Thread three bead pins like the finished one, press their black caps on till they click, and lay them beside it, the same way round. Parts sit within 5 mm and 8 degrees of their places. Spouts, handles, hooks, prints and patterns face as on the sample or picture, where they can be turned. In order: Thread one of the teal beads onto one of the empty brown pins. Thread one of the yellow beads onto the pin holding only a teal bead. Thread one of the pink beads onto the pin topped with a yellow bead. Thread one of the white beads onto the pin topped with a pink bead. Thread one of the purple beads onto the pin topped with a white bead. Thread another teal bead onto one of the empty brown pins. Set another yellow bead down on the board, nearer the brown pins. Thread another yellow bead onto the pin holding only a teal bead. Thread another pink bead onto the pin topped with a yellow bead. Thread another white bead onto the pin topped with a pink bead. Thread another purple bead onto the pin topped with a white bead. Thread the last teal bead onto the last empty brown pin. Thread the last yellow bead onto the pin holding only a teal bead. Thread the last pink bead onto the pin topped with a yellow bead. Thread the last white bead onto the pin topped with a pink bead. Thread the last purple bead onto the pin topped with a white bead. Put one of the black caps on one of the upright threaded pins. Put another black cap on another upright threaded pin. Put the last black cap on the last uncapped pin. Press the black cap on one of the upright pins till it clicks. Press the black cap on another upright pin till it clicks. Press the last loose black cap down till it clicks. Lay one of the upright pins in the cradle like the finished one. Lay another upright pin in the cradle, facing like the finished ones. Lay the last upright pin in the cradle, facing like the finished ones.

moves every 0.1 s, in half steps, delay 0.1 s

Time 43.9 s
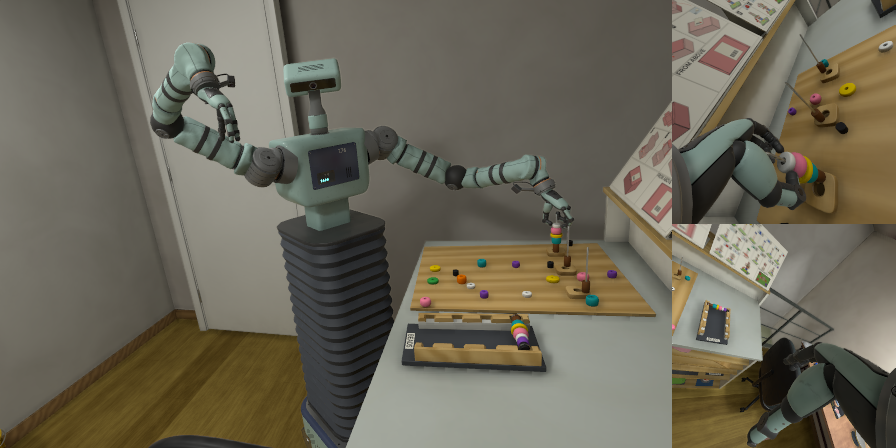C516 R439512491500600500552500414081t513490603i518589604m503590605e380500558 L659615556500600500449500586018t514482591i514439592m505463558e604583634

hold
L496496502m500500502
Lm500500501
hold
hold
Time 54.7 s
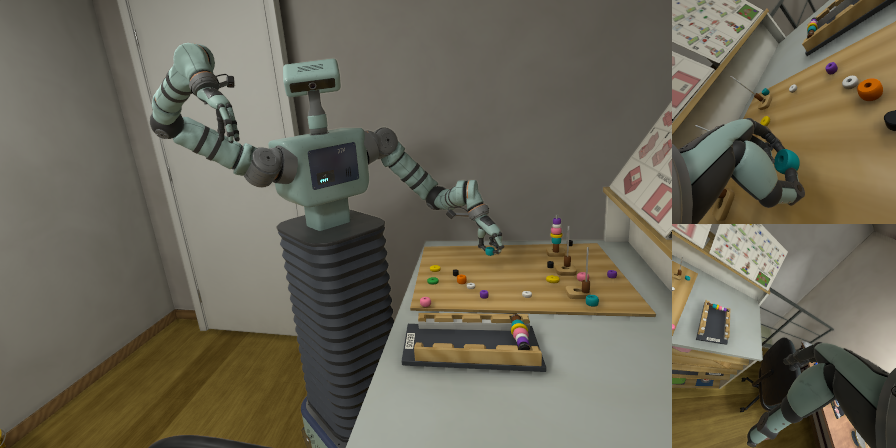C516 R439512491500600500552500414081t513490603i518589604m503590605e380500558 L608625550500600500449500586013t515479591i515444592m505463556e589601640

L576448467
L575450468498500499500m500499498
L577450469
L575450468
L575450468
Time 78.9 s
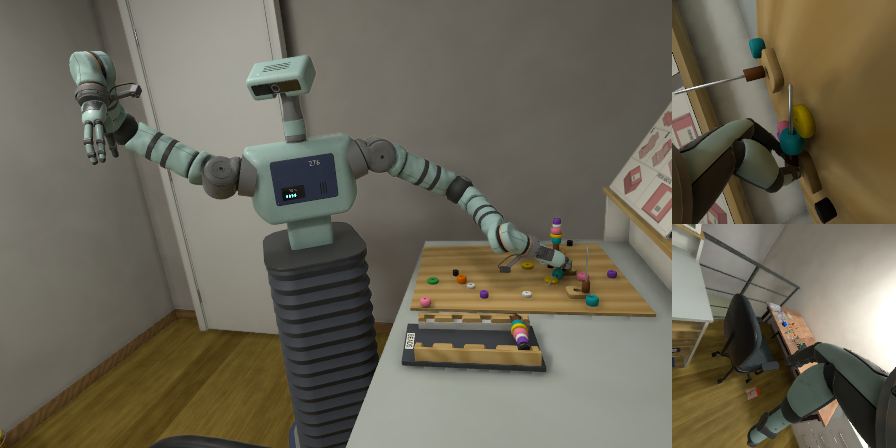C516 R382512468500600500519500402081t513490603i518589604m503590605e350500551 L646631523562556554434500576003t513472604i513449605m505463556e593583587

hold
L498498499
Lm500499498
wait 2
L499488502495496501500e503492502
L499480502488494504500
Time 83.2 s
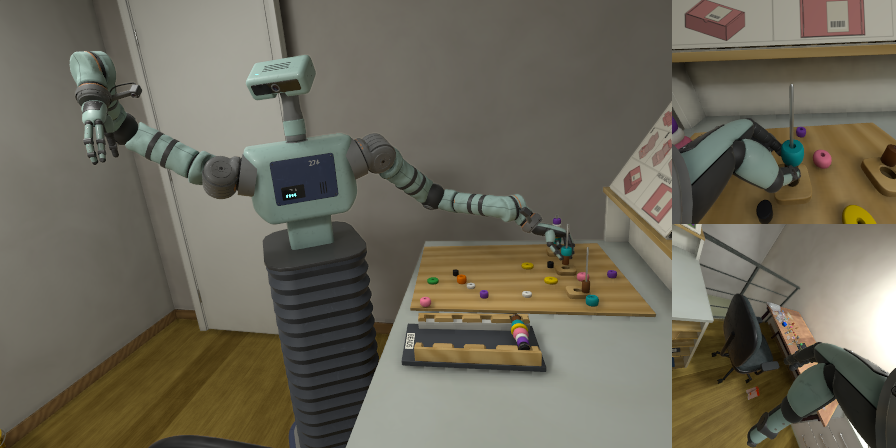C516 R382512468500600500519499402081t513490603i518589604m503590605e350500551 L650626528501574433400500498004t513472604i513449605m506462553e577593612

L498512499
L498508499
L500508500
L500510500
L499508502
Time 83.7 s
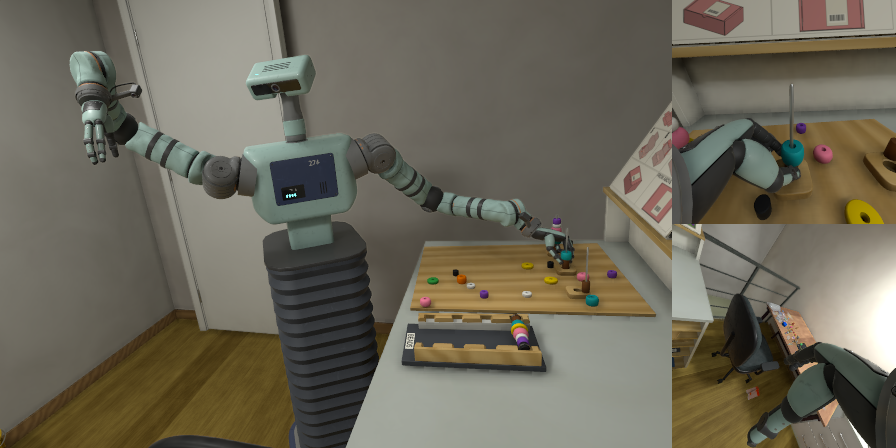C516 R382512468500600500519499402081t513490603i518589604m503590605e350500551 L650629528503574433400502498004t513472604i513449605m506462553e575595611

L499506502
L498504499
hold
hold
hold
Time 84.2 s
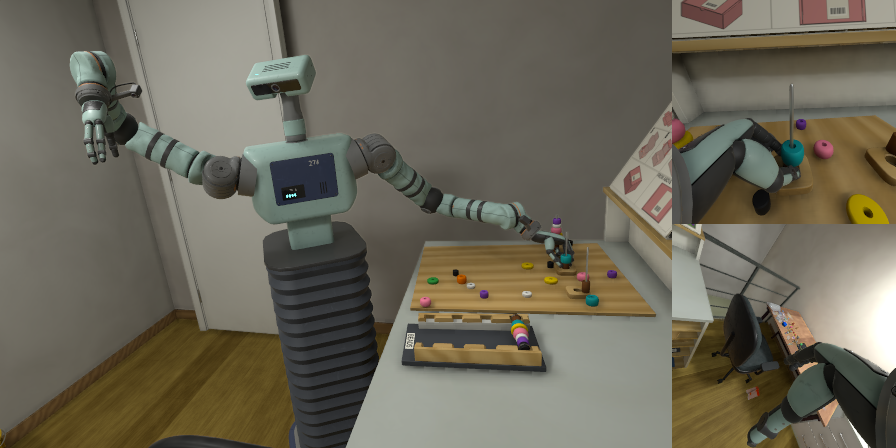C516 R382512468500600500519499402081t513490603i518589604m503590605e350500551 L650632528503574433400502498004t513472604i513449605m506462553e575595611

L500498500t503474488i505525488
L500500500t502481493i503518493
Lt500493498i501506498
Lt500501500i500500499
Lt500501500i500499500
Lt500502500i500499500
Lt499503500i500499500
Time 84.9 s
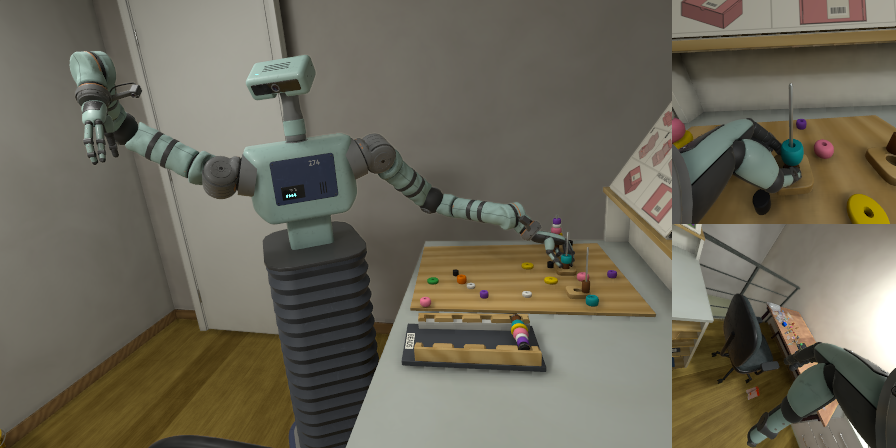C516 R382512468500600500519499402081t513490603i518589604m503590605e350500551 L650632528503574433400502498007t513473604i513446605m506462553e575595611

Lt499504500i500498500
Lt499504500
Lt499506500i500497500
Lt499514500i500492500m500501504
Lt499515500i500492500m500502506
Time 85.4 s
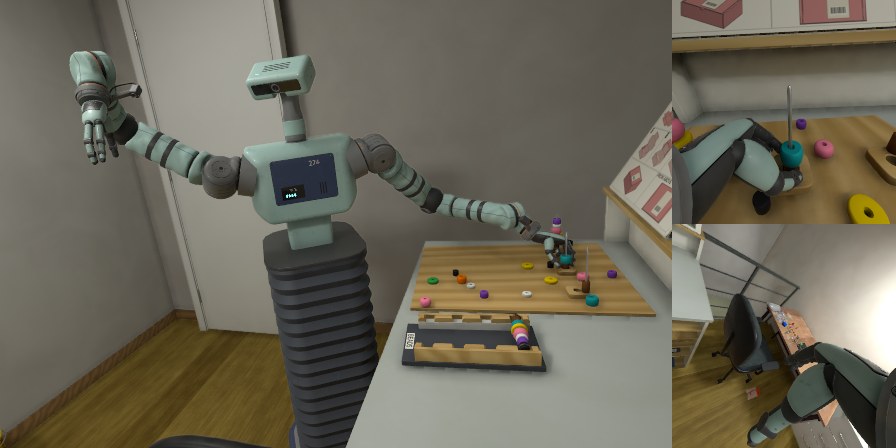C516 R382512468500600500519499402081t513490603i518589604m503590605e350500551 L650632528503574433400502498012t513478603i513443605m506462553e575595611

Lt499514500m500501507
L500498500t499505500m500500505
Lt500498501m500499504
Lt500495501
hold
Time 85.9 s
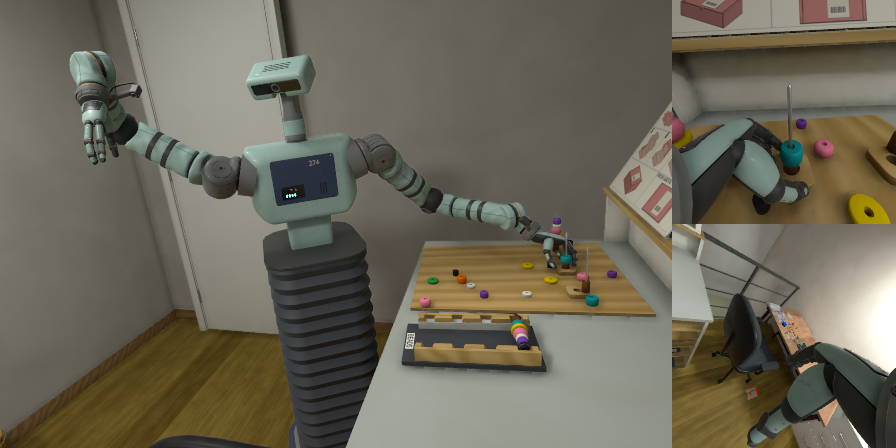C516 R382512468500600500519499402081t513490603i518589604m503590605e350500551 L650632528503574433400502498027t512490604i513436605m506463561e575596611

hold
hold
L500480504
L499460509
L498448511
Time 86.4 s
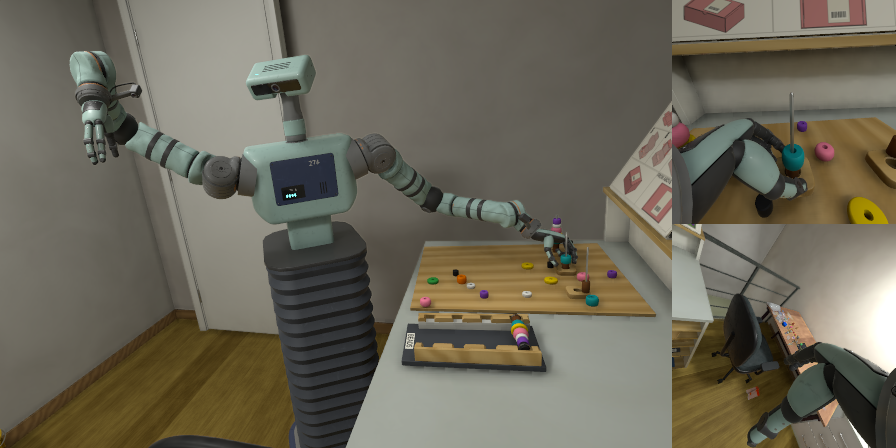C516 R382512468500600500519500402081t513490603i518589604m503590605e350500551 L650629528503574433400502498024t512486605i513436605m506463562e575595611

L499440513
L499438513
L499438513
L494440513
L487446511503504499500
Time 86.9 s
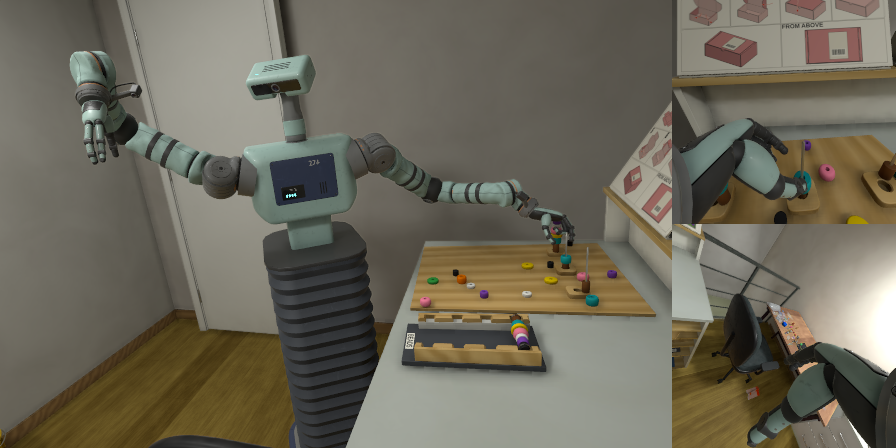C516 R382512468500600500519499402081t513490603i518589604m503590605e350500551 L650613532503574433400502498024t512486605i513436605m506463562e577588617

L469464505514512497500
L451482500522518495500
L446496500525520494500e506466525
L450504502525520494500e505466522
L462506505525522494500
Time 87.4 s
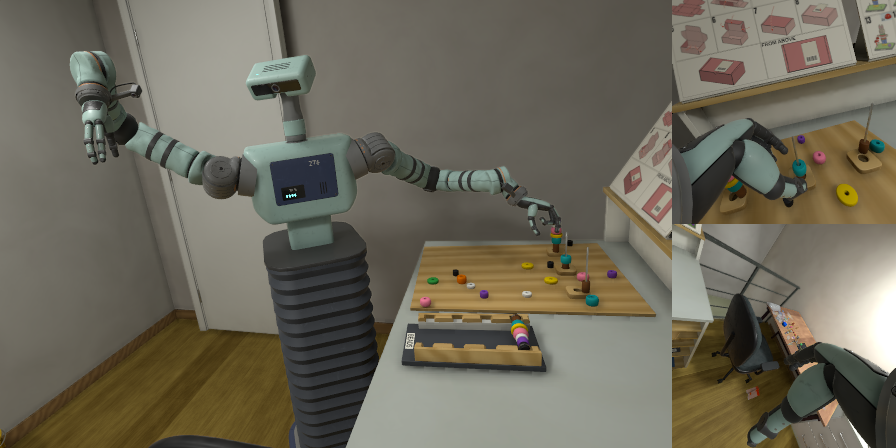C516 R382512468500600500519500402081t513490603i518589604m503590605e350500551 L639608534499584446401506512024t512486605i513436605m506463562e579579624

L475508506525522494500
L482510506527522493500
L484510507527522493500
L486514508527522493500
L488514509527522493500
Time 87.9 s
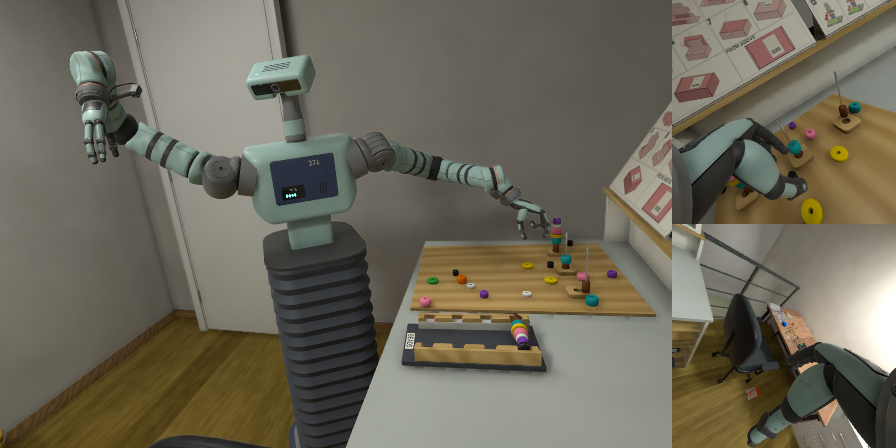C516 R382512468500600499519499402081t513490603i518589604m503590605e350500551 L632612537496595470406506534024t512486605i513436605m506463562e582570627

L488514512527520493500
L487516513527520493500
L488516512525520494500
L489512510522520495500
L494506506514512497500
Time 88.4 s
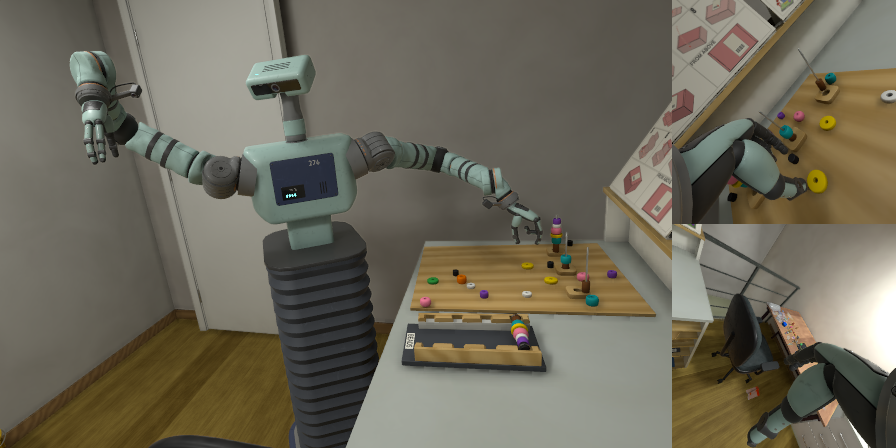C516 R382512468500600500519499402081t513490603i518589604m503590605e350500551 L629617541499600495415502553024t512486605i513436605m506463562e586563625

L497500501
hold
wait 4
L499498497
hold
hold
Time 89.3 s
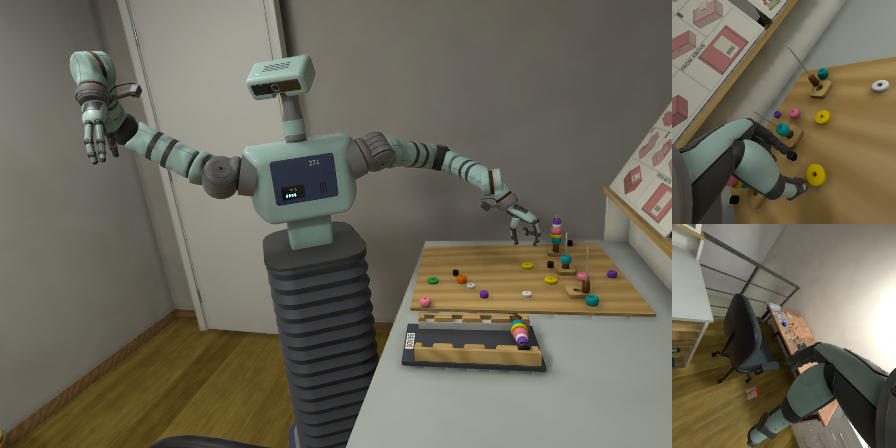C516 R382512468500600500519499402081t513490603i518589604m503590605e350500551 L628617541500600499417500556024t512486605i513436605m506463562e587561625

L500498500
hold
Lt500501500i500498501
Lt500506501i500492502
Lt500514501i500484501
Lt500520499i500481498
Lt501518498i501484497
hold
Li500496499
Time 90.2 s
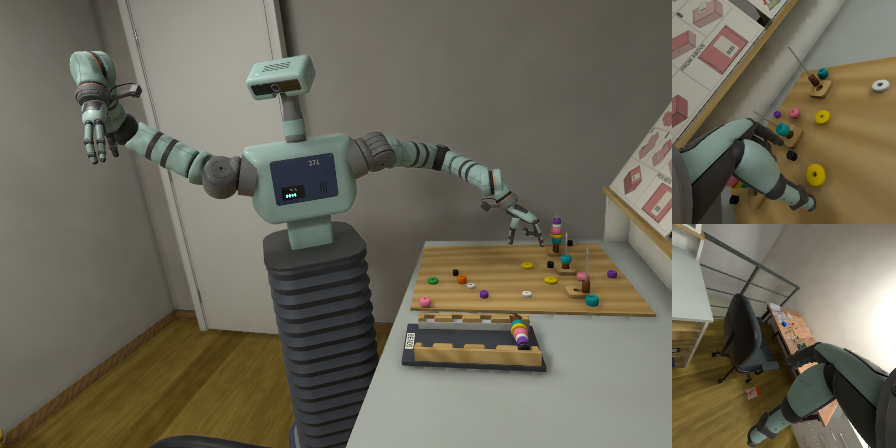C516 R382512468500600500519499402081t513490603i518589604m503590605e350500551 L628618541500600499417500556053t512505605i513415605m506463562e587561625

hold
hold
L503510499503500499500t500492500i500505501
L504524500t500489497i500510499
L507538500t500488492i500511495
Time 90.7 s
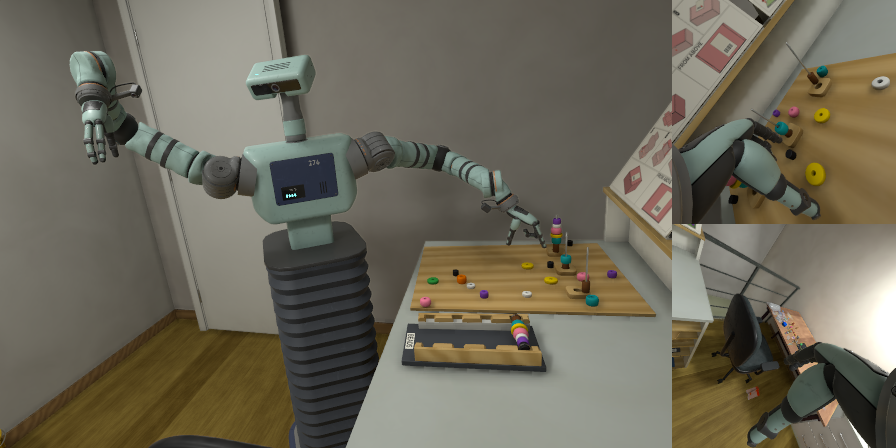C516 R382512468500600500519499402081t513490603i518589604m503590605e350500551 L629620542500600500417500556054t513506604i513414605m506463562e588561624

L507550500t500487487i500512488
L504544500t500489489i500511488
L502530501t499496497i500506496
L500512500t499495499i500505500m500500499
L498500499t500498498i500500498m500501500
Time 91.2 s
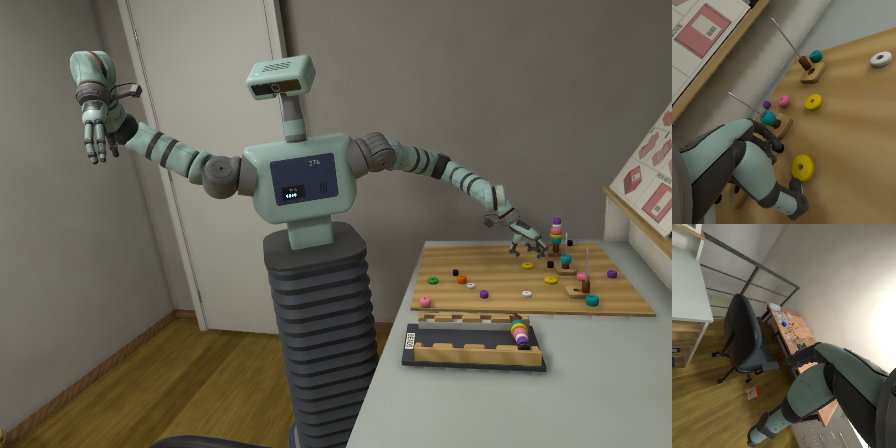C516 R382512468500600500519499402081t513490603i518589604m503590605e350500551 L630631542500600501417500556030t513490593i513431594m506463562e586568622

L498498499i500501497
Li500500498m500500501
L500500500i500502500
L498512499i500501500
L498524499
L499530497
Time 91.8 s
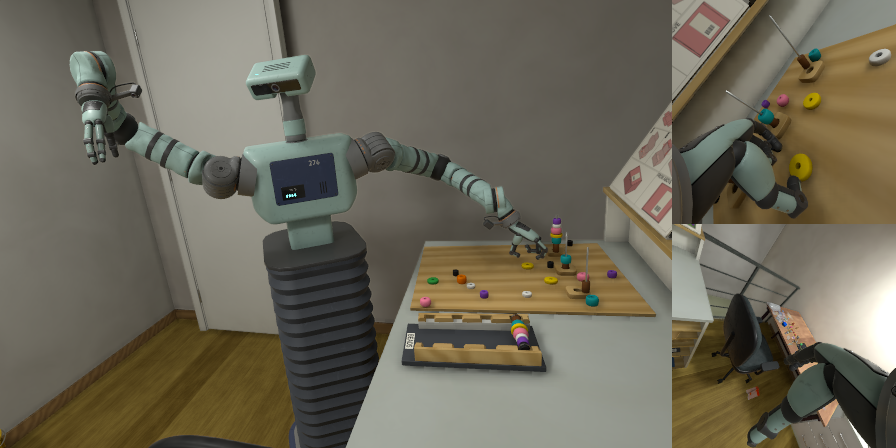C516 R382512468500600500519499402081t513490603i518589604m503590605e350500551 L630632542500600501417500556026t513488590i513434592m506463563e586570622

L500528500t500498501i501503500
L498516499t500493501i501509500
L500506500t501492501i501504500
Lt500498499i500502499m500500499
Lt500497498i500503498m500500497
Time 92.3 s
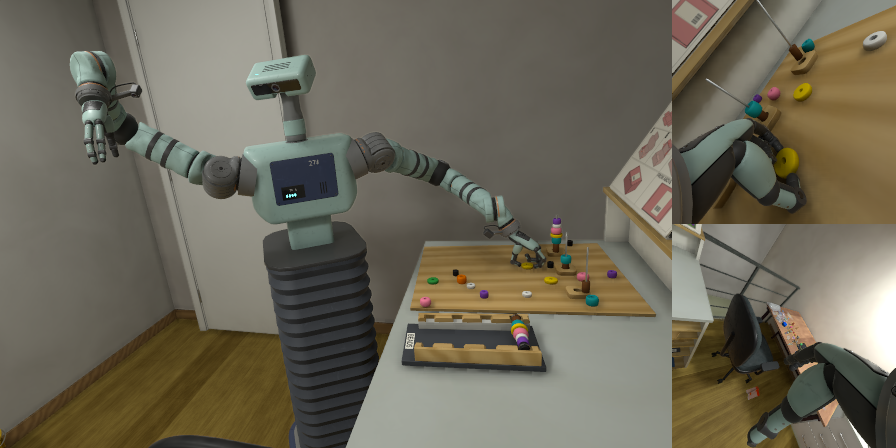C516 R382512468500600500519499402081t513490603i518589604m503590605e350500551 L630638541500600500417500556019t513483591i514439592m506463563e585574621

Lt500497498i501506497
Li501505498m500500497
L498494499t501495499i501506499m500500497
L501476498t501494499
L505456496m500500497
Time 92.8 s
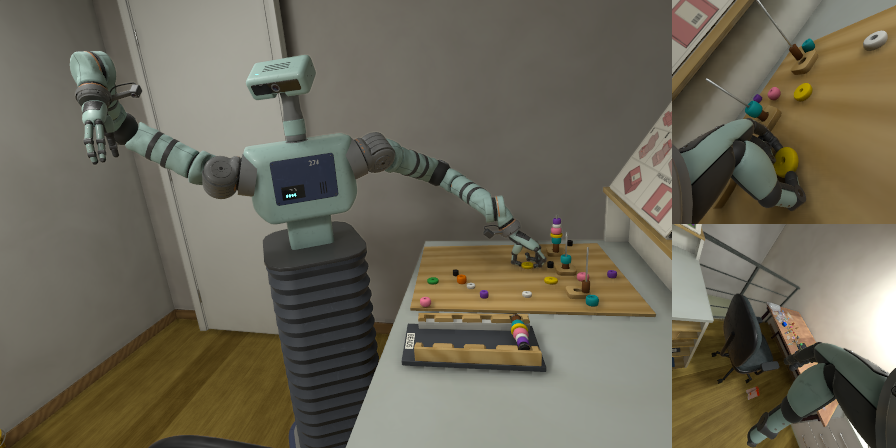C516 R382512468500600500519499402081t513490603i518589604m503590605e350500551 L630638541500600500417500556018t514482590i514440590m506463559e585574621

L516432489t500494499i501506499
L529412480m500500497
L537406473
L542406469
L543406468m500499498
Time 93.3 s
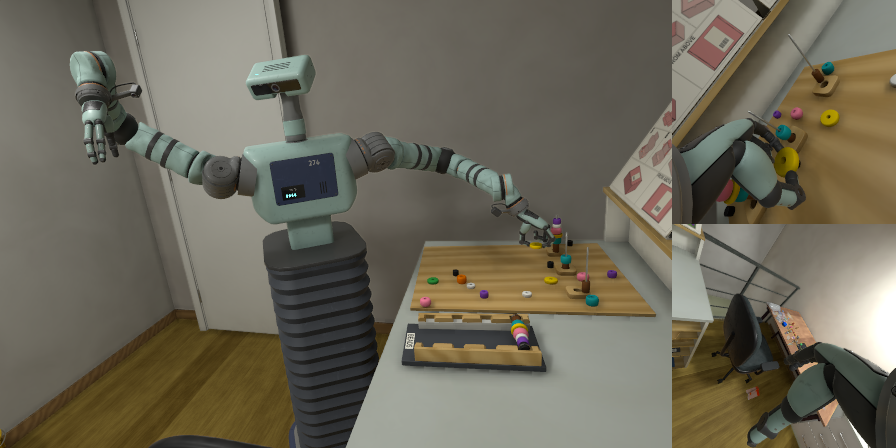C516 R382512468500600499519499402081t513490603i518589604m503590605e350500551 L636619538500600500417500556017t514482591i514441592m506463555e591562619

L546410467
L550424465
L547444465
L531486476
L512522491
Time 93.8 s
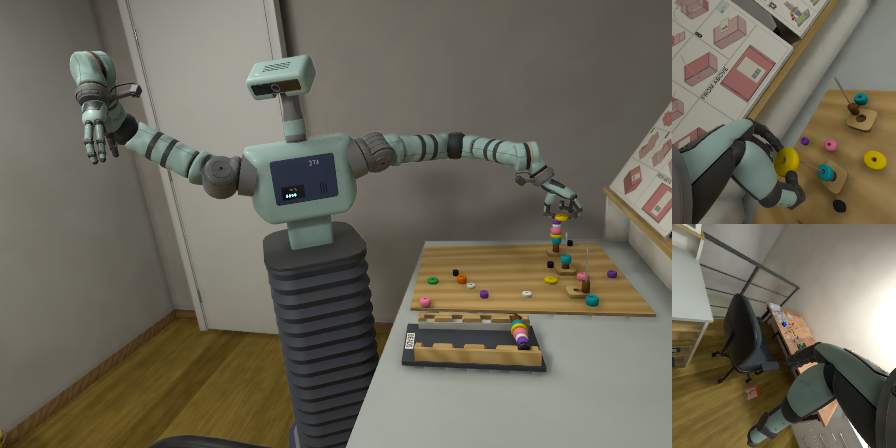C516 R382512468500600500519499402081t513490603i518589604m503590605e350500551 L649598528500600501417499556018t514482591i514441592m506462553e598549608

L503522499
hold
hold
hold
hold
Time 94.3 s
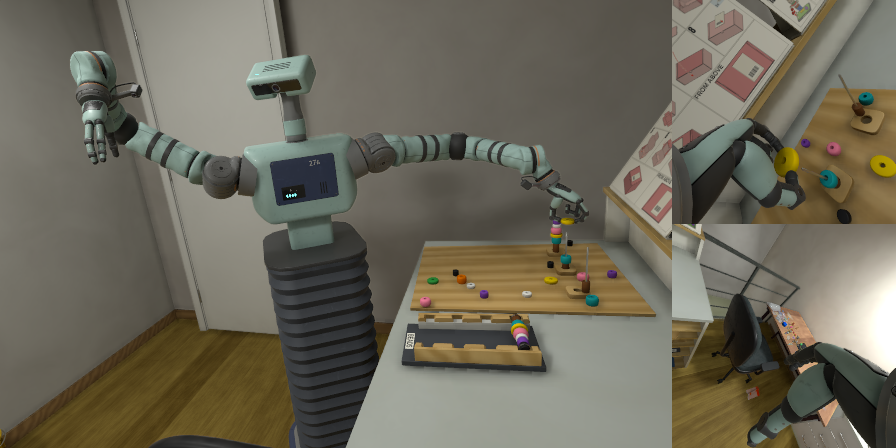C516 R382512468500600500519499402081t513490603i518589604m503590605e350500551 L651601527500600500417500556018t514482591i514441592m506462553e599550606

hold
L498510499
L497520501
L499522502
L499524502
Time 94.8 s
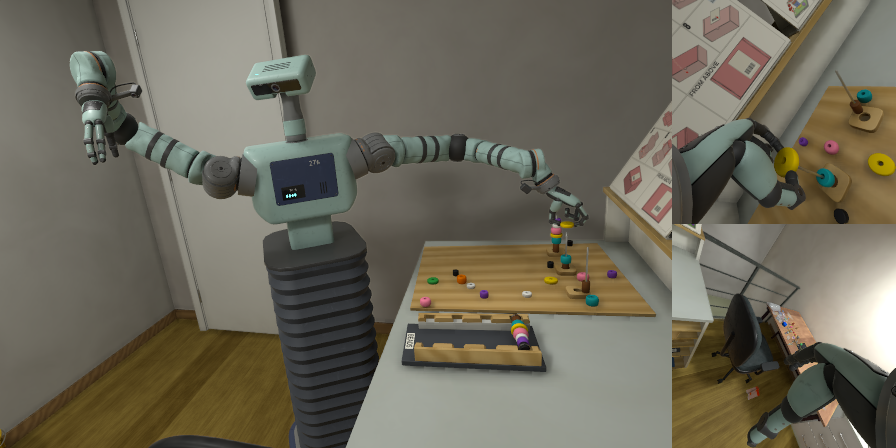C516 R382512468500600500519500402081t513490603i518589604m503590605e350500551 L650605527500600500417500556018t514482591i514441592m506462553e599551606

L498520499
L498520499
L500528500
L499538502
L498544499
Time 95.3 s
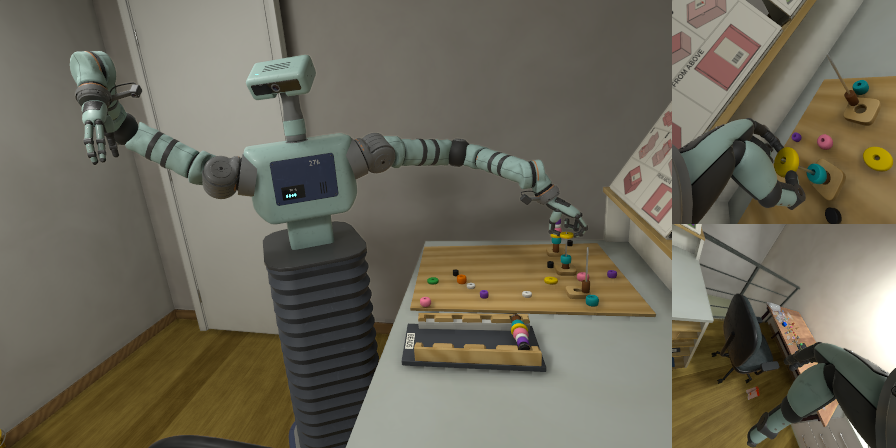C516 R382512468500600500519499402081t513490603i518589604m503590605e350500551 L651613527500600501417500556018t514482591i514441592m506462553e599555605

L498546499t500496499i500505498
L499538502t500499500i500502500
L499528502t500501500i500499500
L500514500t500502500i500499500
Lt500502500i500498500
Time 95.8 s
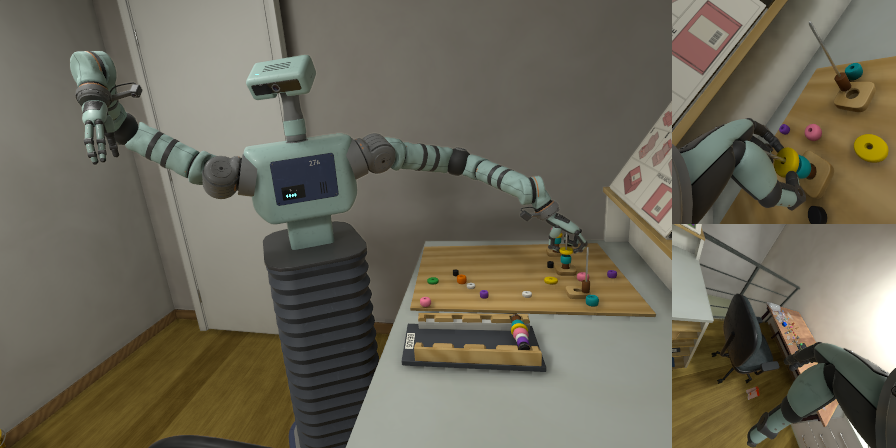C516 R382512468500600500519499402081t513490603i518589604m503590605e350500551 L651624527500600501417500556019t514482591i514439592m506462553e598563604

Lt500503500i500498500
Lt499505500i499495500m500500501
Lt499503500m500501505
Lt500502500m500502506
L499494502m500501506
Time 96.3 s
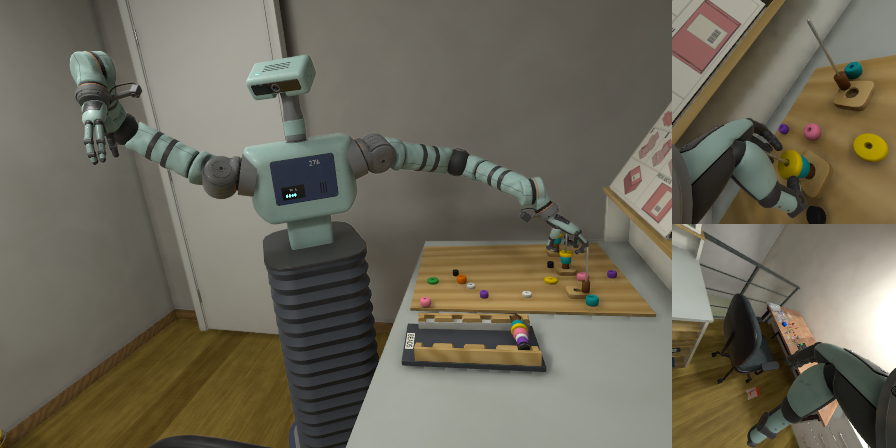C516 R382512468500600500519500402081t513490603i518589604m503590605e350500551 L651624527500600500417500556026t513487591i513434592m506463556e598563604

L499480502m500500505
L501460503
L503438507
L505422508
L504422500m500500501
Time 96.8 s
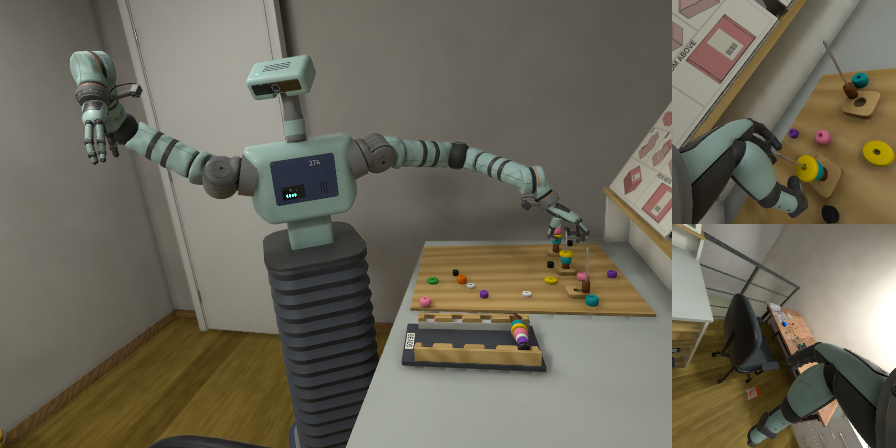C516 R382512468500600500519500402081t513490603i518589604m503590605e350500551 L651614528500600500417500556026t513488591i513434592m506463562e598558606

L505434491500498500500t500499499i500501499
L506472475500488500500t500499500e512470472
L506512459500478500500
L508544449500474500500t500498500i500502500m500500499
L507568446500474500500t500499500i500501500m499500500
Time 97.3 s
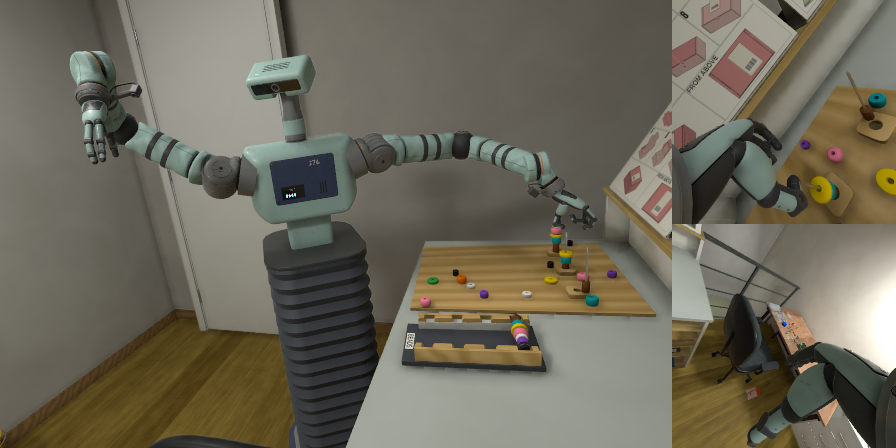C516 R382512468500600499519499402081t513490603i518589604m503590605e350500551 L653607522500600500411500546025t513487591i513435591m506463562e601549600

L506582452500480500500t500499500i500502500
L501584463498486499500i500500501
L498568480498492499500
L495546492i500499500m501500500
L496522500
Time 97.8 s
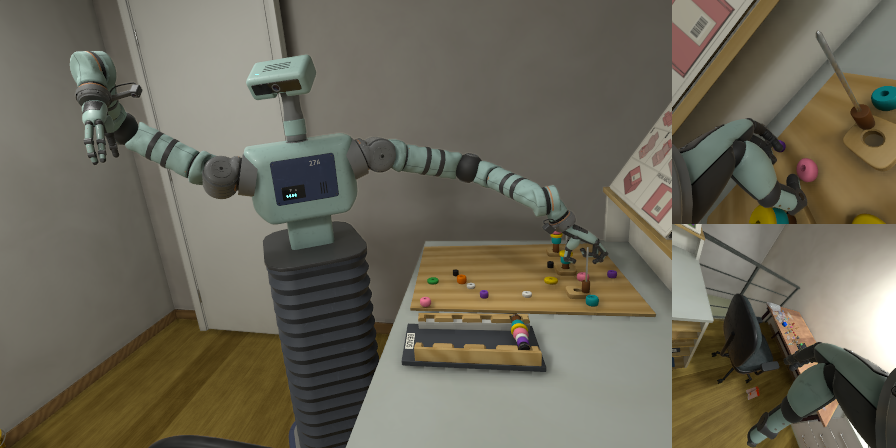C516 R382512467500600500519500402081t513490603i518589604m503590605e350500551 L655627512499600500405499532023t513485591i513436592m505463562e601566586

hold
L499498502
hold
L500500500
L498512499
L498524499
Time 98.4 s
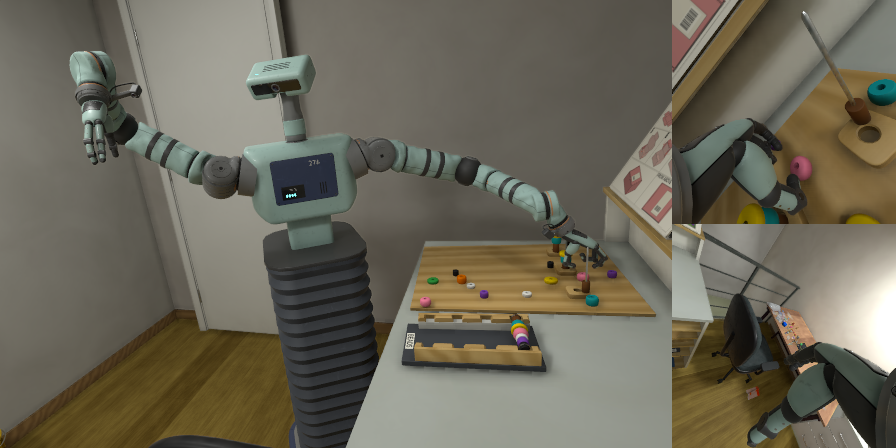C516 R382512468500600500519500402081t513490603i518589604m503590605e350500551 L654630512500600500405500532023t513485591i513435591m506463562e600568585

L500530500
L499526502t500498500i500503500
L499516502t501492500i501508500
L499504502t501495500i500501500
Lt500497499i500502499m500500499
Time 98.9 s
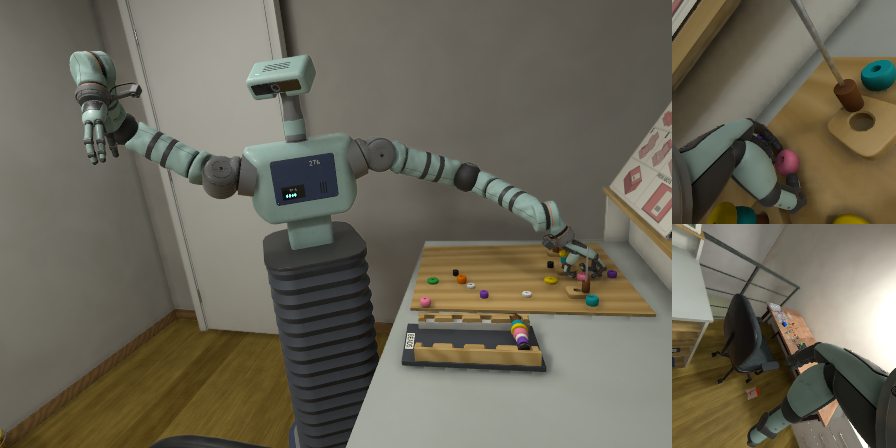C516 R382512467500600500519500402081t513490603i518589604m503590605e350500551 L654637512500600500405500532020t513483591i514438591m506463562e599572583

Lt499504500i500501500m499500500
Lt500502499i501504499m500500499
Lt500498499i501506499m500500497
L498498499t501495499i501507498
Lm500500497
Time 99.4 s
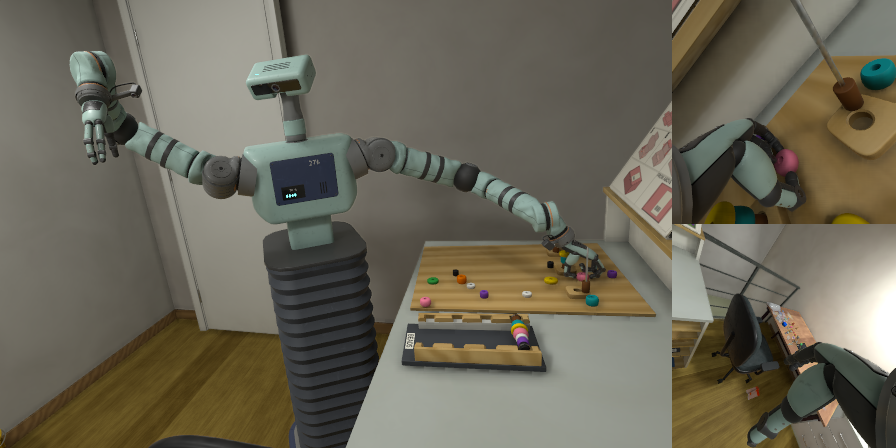C516 R382512468500600500519500402081t513490603i518589604m503590605e350500551 L654637512500600500405500532017t514482590i514442591m505463561e599573583

L499488502t501495499i501506499m500500497
L499470502t501494499
L498446508i501506498m500500497
L496424519i501507498
L493410526
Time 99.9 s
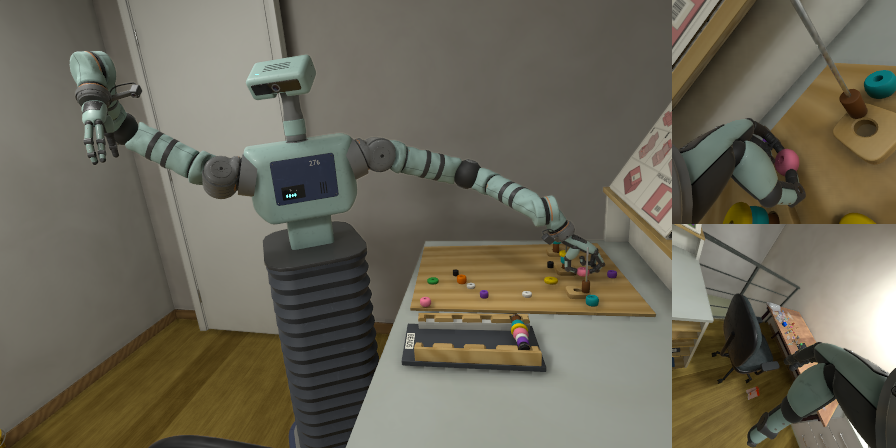C516 R382512467500600500519500402081t513490603i518589604m503590605e350500551 L654631512500600500405500532014t514480591i515443591m505463557e600569585

L492404533t500495498m500500498
L491402534
L491404534
Re501500498 L488414535t499495498m500499499e493436538
Re501500498 L486430538e489468542
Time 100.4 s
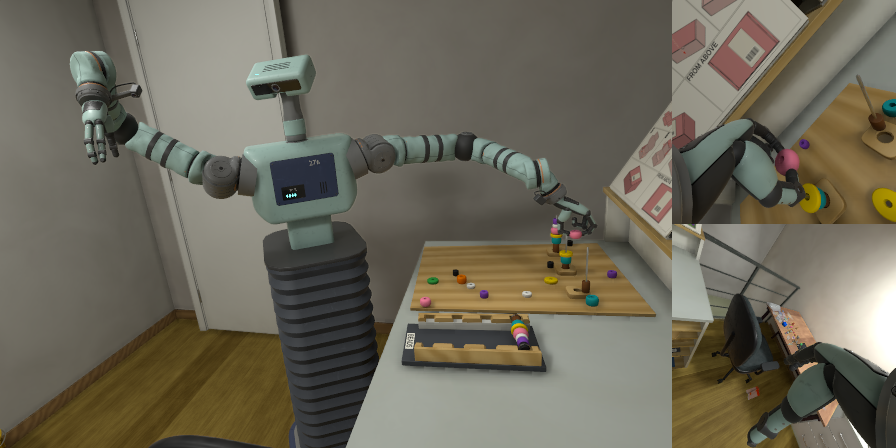C516 R382512468500600500519500402081t513490603i518589604m503590605e350500551 L652606521500600500405500532014t515480591i514443592m505463554e602547596

L492462533e490492536
L498504520e495504516
L499522506
L500514500
hold
